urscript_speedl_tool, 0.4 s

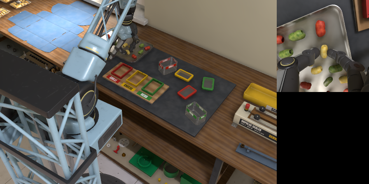R -62 1080 1433, 2 100 1, -87 2 -50, 15, tips 0 -19 176, 30 124 158, 0 19 178, -30 124 158. Base. Camera 1119, 0 70 71, 100 0 0

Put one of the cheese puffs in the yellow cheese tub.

speedl(in_tool([0.000, -0.001, -0.057, 0.00, 0.00, 0.00]), a=5)
rq_move(235)
set_thumb([0.000, 0.000, 0.000])
set_index([0.000, -0.002, -0.001])
set_middle([0.000, 0.000, 0.000])
set_ring([0.000, -0.002, -0.001])
set_base([0.000, 0.000, 0.000])
